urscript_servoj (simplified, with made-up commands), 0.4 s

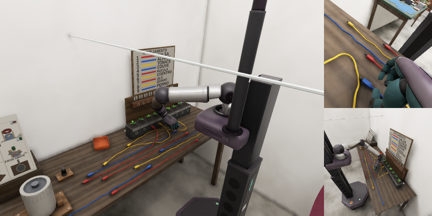R joints -34 98 -57 69 47 75 148, 497 -72 47, 7 -24 -97, -96 -30 0, 10, tips 18 29 106, 18 65 108, 7 43 74, -10 41 66, -21 39 60. Torso joints 831. Base. Camera -372 907 834, 65 -63 -43, -69 -72 3
servoj([-0.5985, 1.7122, -1.0013, 1.2019, 0.8250, 1.3120, 2.5911])
rq_move(228)
set_thumb([0.018, 0.029, 0.106])
set_index([0.018, 0.065, 0.108])
set_middle([0.007, 0.043, 0.074])
set_ring([-0.010, 0.041, 0.066])
set_little([-0.021, 0.039, 0.060])
set_torso([0.831])
set_base([0.000, 0.000, 0.0000])

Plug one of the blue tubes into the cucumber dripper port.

servoj([-0.5337, 1.7288, -0.9950, 1.1104, 0.8747, 1.4378, 2.8297])
rq_move(229)
set_torso([0.828])
set_base([0.000, 0.000, 0.0001])
